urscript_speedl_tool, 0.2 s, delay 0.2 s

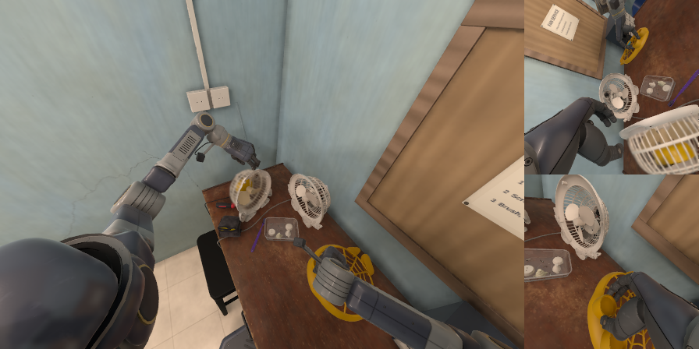R 194 628 208, -14 99 5, 72 7 69, 34, tips 16 24 124, 24 75 125, 5 72 125, -10 43 56, -22 41 51. L -58 476 550, 23 90 37, -89 4 45, 38, tips 15 -20 125, 23 -73 125, 6 -74 125, -10 -40 66, -21 -39 60. Camera 778, 0 70 72, 100 0 0

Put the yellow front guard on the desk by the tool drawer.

speedl(in_tool([-0.058, 0.031, 0.174, -0.06, -0.15, 0.03]), a=5) # right
rq_move(204) # right
set_thumb([0.000, 0.000, 0.000]) # right
set_index([0.000, 0.000, 0.000]) # right
set_middle([0.000, 0.000, 0.000]) # right
set_ring([0.000, 0.000, 0.000]) # right
set_little([0.000, 0.000, 0.000]) # right
speedl(in_tool([-0.004, -0.008, -0.008, 0.06, -0.13, 0.41]), a=5) # left
rq_move(154) # left
set_thumb([0.000, 0.000, 0.000]) # left
set_index([0.000, 0.000, 0.000]) # left
set_middle([0.000, 0.000, 0.000]) # left
set_ring([0.000, 0.000, 0.000]) # left
set_little([0.000, 0.000, 0.000]) # left
